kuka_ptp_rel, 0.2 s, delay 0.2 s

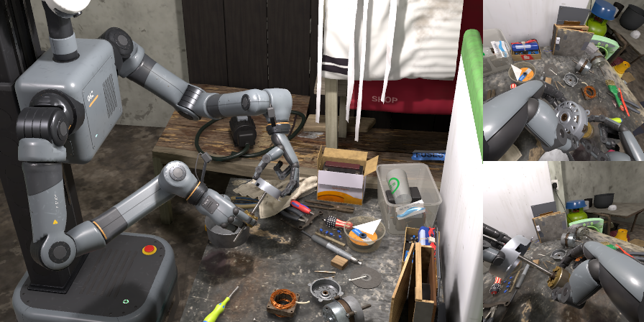R joints 2 31 -45 121 -25 -72 122, 526 -109 153, 53 43 -73, 64 -77 1, 23, tips 17 20 124, 26 73 125, 6 45 63, -14 43 57. L joints 41 19 -28 93 57 -85 61, 582 -38 224, -46 -59 -66, -87 15 47, 67, tips 17 -6 123, 27 -89 125, 6 -89 124, -13 -41 57. Torso joints 375. Camera 815 -1452 1251, -18 81 -55, 98 19 -4

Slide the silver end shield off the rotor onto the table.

R: GRIP(7.7)
L: PTP_REL {A1 0.62, A2 0.29, A3 0.64, A4 -0.49, A5 0.58, A6 -0.53, A7 -0.39}
L: GRIP(51.7)
